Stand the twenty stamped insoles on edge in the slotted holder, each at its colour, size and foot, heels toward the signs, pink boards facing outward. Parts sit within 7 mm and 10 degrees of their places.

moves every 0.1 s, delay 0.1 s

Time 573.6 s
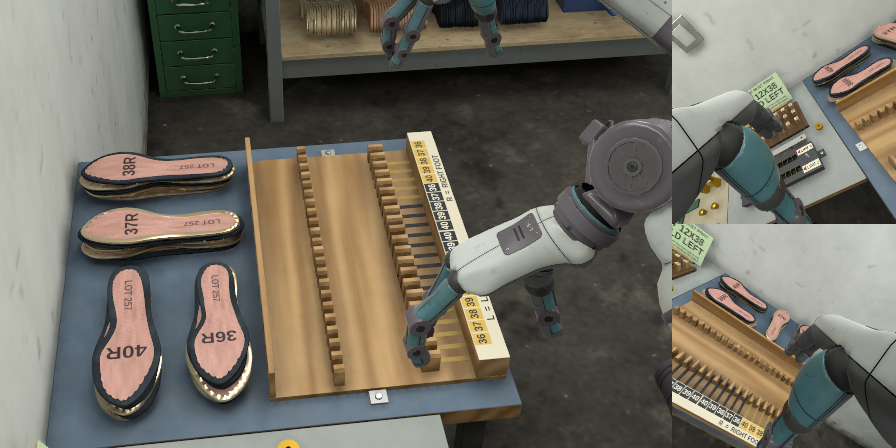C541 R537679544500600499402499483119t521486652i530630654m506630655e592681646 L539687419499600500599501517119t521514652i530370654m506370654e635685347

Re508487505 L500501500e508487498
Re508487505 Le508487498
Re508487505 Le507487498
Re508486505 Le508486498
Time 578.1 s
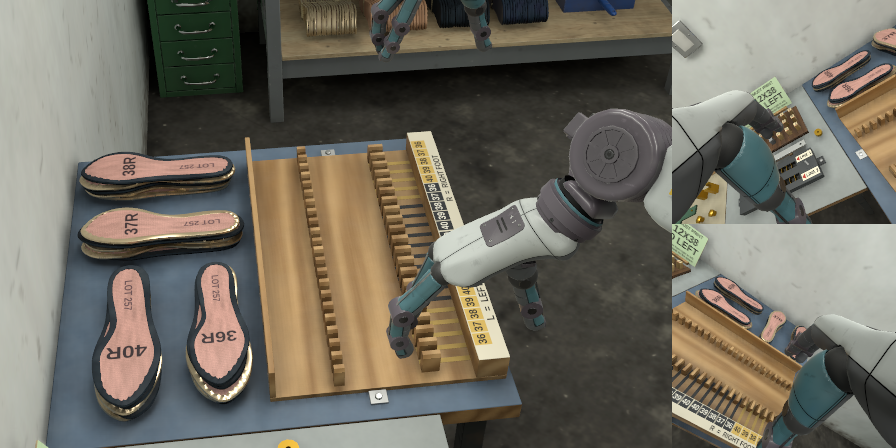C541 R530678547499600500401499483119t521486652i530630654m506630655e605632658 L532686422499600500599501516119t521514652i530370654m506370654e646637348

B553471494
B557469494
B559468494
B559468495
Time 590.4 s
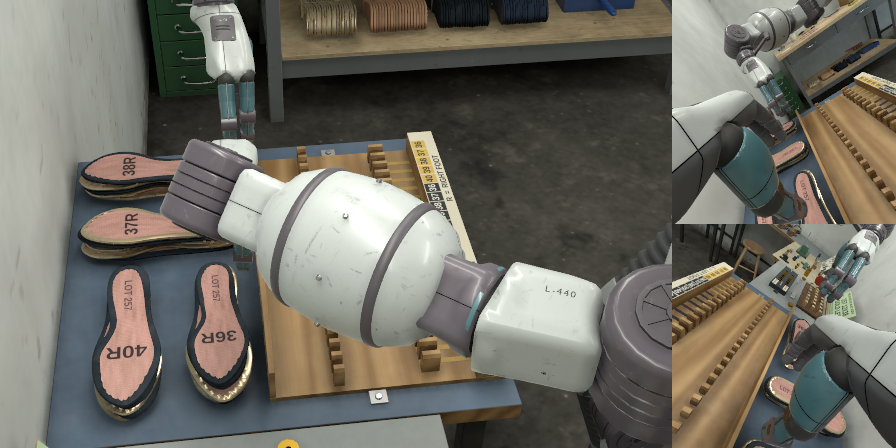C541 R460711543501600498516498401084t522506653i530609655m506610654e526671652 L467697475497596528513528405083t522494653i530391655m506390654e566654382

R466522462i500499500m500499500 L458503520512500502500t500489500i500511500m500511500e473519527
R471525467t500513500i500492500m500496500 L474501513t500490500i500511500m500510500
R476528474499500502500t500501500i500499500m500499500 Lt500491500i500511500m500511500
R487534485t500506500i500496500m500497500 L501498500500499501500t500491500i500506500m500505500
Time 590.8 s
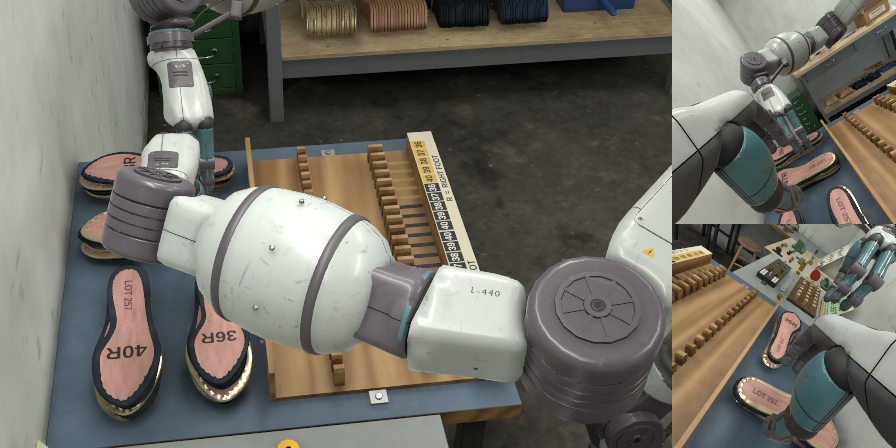C541 R447720527501600497517497401072t522513653i530605655m506606654e516675634 L451698482496591542512542410056t522481653i530404655m506404654e555661392

R496535494t500495500i500502500m499500500 Lt500492500i500506500m500505500
R499524499m500501500 Lt500498500m500504500
Rm500501500 Lt500502500i500502500m500501500
R499500501 Lt500495499i500505499m500502499
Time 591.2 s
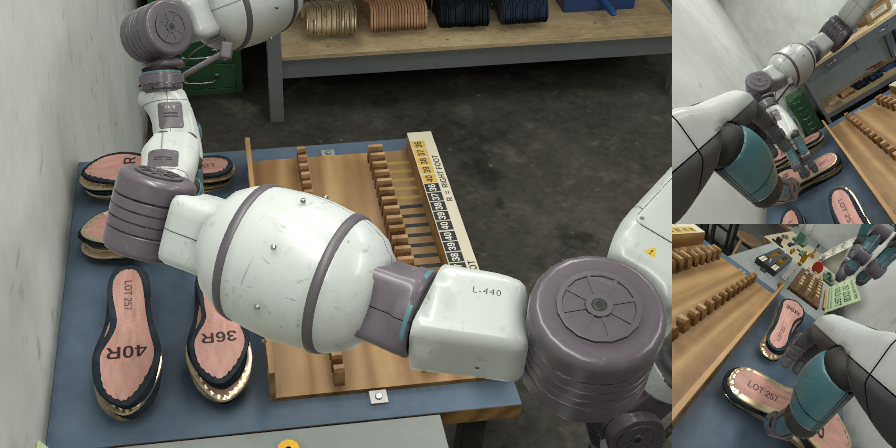C541 R444733523500600497517497401071t522513653i530604655m505604654e516682627 L451698482495591542513542410039t522472653i530413655m506412655e555662392

Lt500499500i500500499m500501500
Lt500499500i500501500m500501500
Lt500495499i500503499m500502500
R500506499t500504500i500497500m500496500 Lt501489498i500507499m500504499
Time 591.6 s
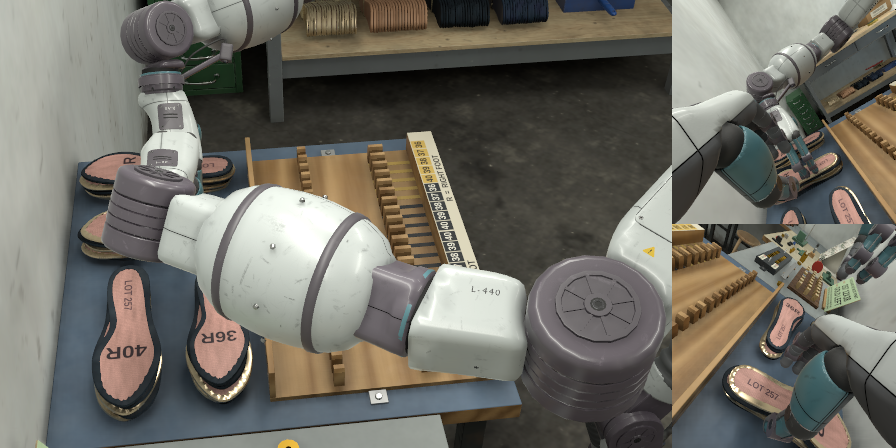C541 R443733523499600497517497401073t522512653i530604655m506605654e516682627 L451698482495591542513542410036t522471653i530415654m506414654e555661392

R501516497t500505500i500496500m500495500e501504497 Lt500500501i500498500m499500500
R501521496t500505500i500496500m500495500e501506496 Lt499504501m500498500
R500518497t500504500i500496500m500495500 Lt499506501m500498501
R500511499t500504500i500495500m500495500
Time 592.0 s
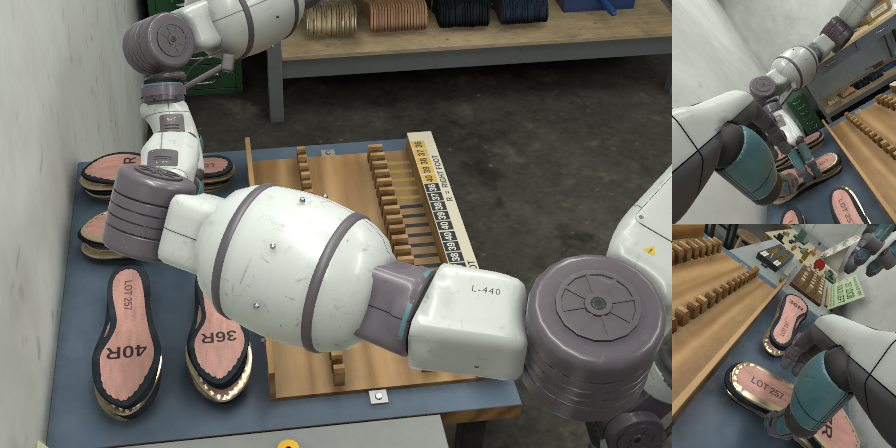C541 R444738522500600497517497401065t522516653i530601655m506600655e516683626 L451698482495591542513542410032t522468653i530416654m506415654e555661392

R500504500t500504500i500495500m500495500
Rt500504500i500494500m500495500
Rt499504500i500494500m500495500
Rt500499500i500494500m500495500
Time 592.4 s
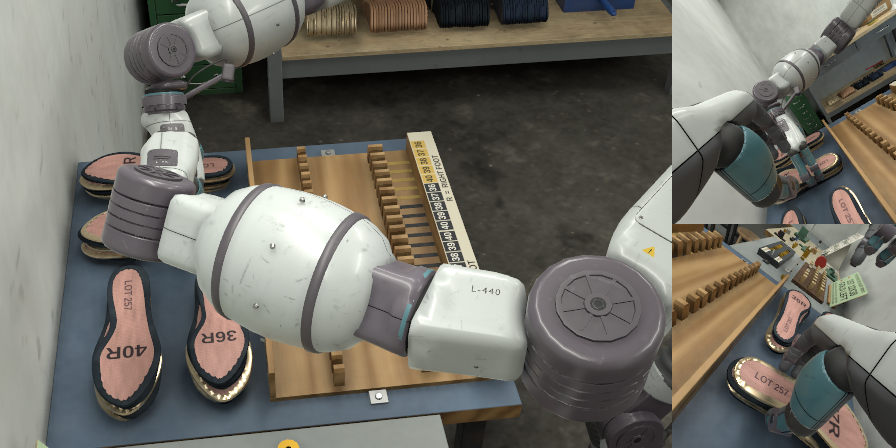C541 R444741522499600497517497401054t522520653i530595655m506594655e517684626 L451698482495591542513542410036t521470653i530414654m506414655e555661392

Ri500494500m500501500
Rt500508499i500495499m500498499
Rt501518498i500492498m500496499
Rt502525496i500488497m500493498
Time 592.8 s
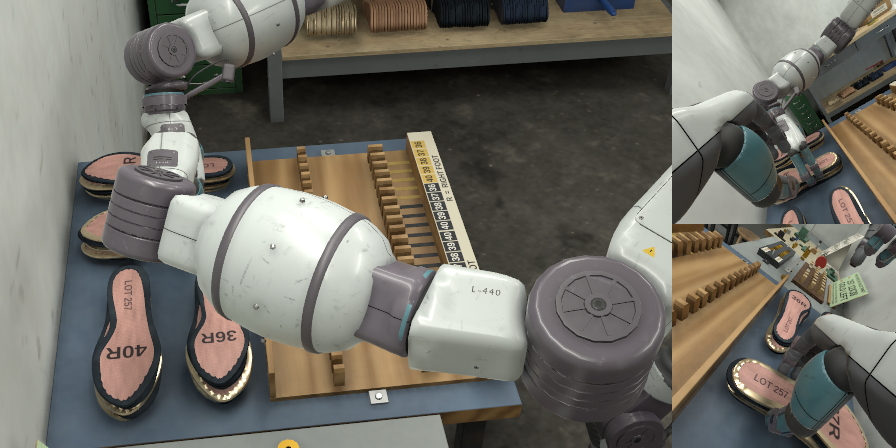C541 R444741522499600497517497401052t521519653i530590655m506592654e517684626 L451698482495591542513542410036t521470653i530414654m506414655e555661392

Rt502522496
R501495500499500500500t501523496i500485497m500491498
R501487502497500500500
R503480504493500499500
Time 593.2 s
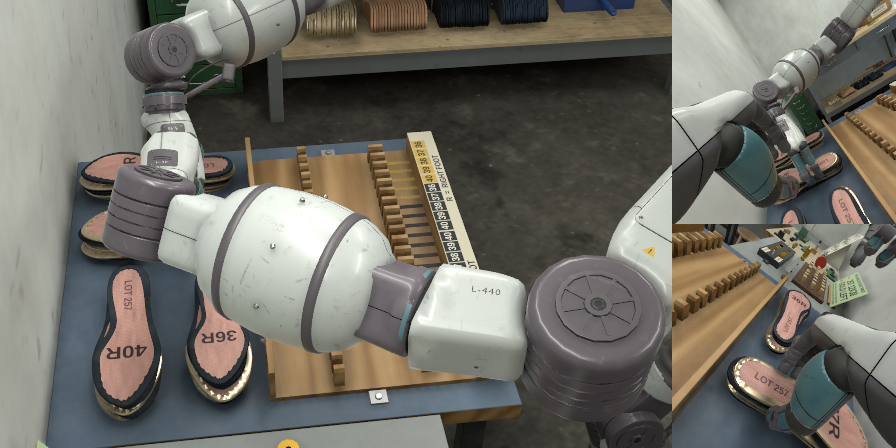C541 R444741522499600496517496401049t522522653i530590655m506591654e517684626 L451698482495591542513542410036t521470653i530414654m506414655e555661392

R504477507487500498500
R506477509483500498500
R507477510482500498500e516511520
R509477511483500498500 L499498510503500501500
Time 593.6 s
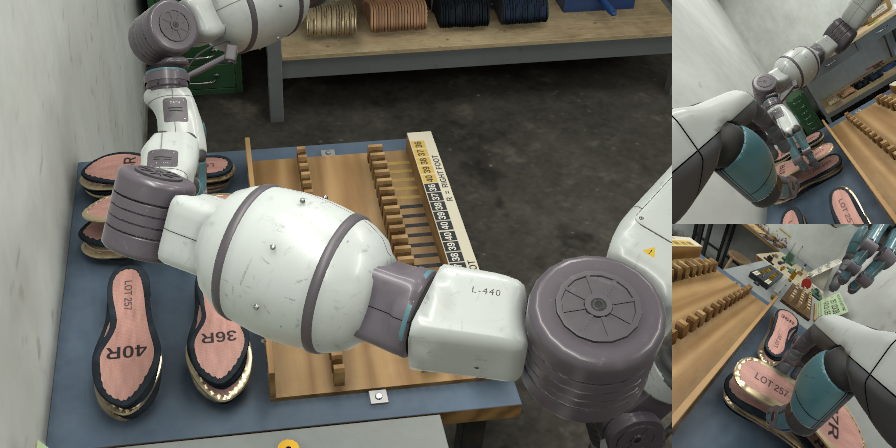C541 R445731523502598480516480403048t522522653i530590655m506591654e520687632 L451698482495591542513542410036t521470653i530414654m506414655e555661392

R510476511483500498500 L497496526507500502500
R514478513482500497500 L496495539511499502500
R518478515482500497500 L496494544512499502500e491519515
R522479517482499497500 L495493544512499503500e492518515
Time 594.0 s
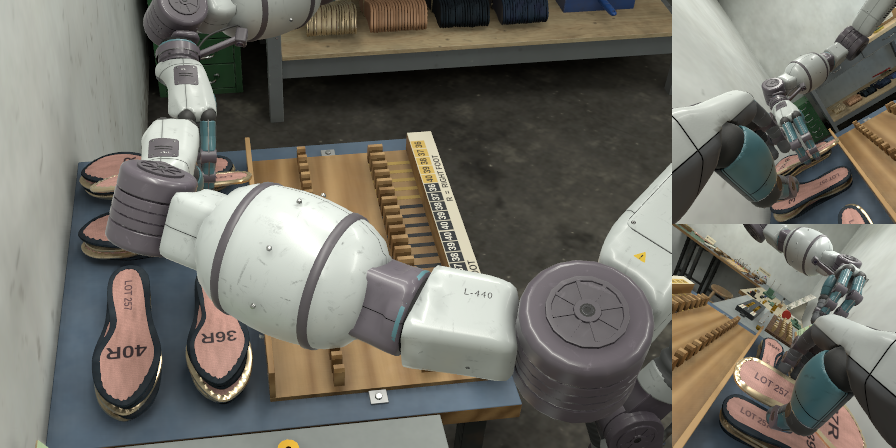C541 R450721527505590457515457411048t522522653i530590655m506591654e528692641 L450696492493587549512550414036t521470653i530414654m506414655e554666395

R525478517482499498500 L495492544512499503500e491520518
R527479517482500497500 L496494543513499503500e492524520
R527479517482500497500 L496494544513499503500e493531524
R522484513486500498500 L497496535510499502500e495532523
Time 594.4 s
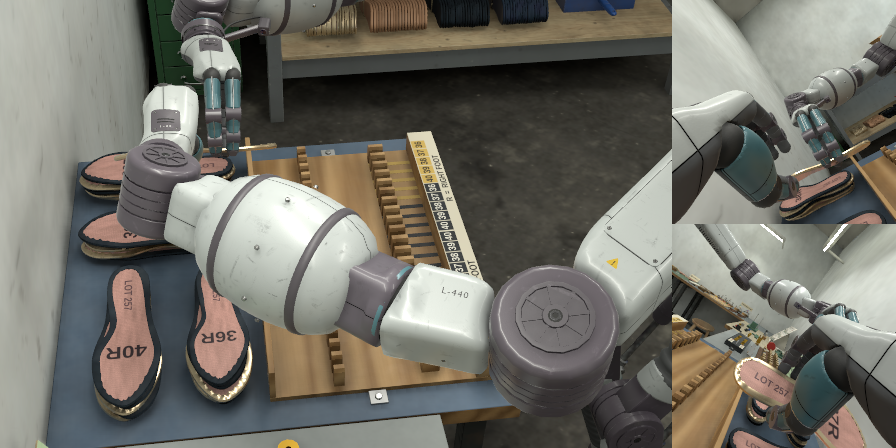C541 R459711534508577436513436424048t522522653i530590655m506591654e539698650 L447692510489577563511564424036t521470653i530414654m506414655e550674402

R511492507 L498499518
R503498501498499499500
L499499498501500501500
L500501498
